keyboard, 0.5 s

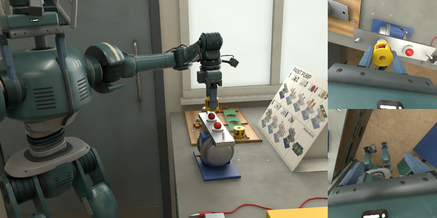R -293 132 748, 0 100 0, -71 0 -70, 110. L 142 345 1082, 0 100 0, 9 0 -100, 44. Base. Camera 558, -2 31 95, 100 6 0

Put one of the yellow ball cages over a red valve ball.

L> a2 f23 x8
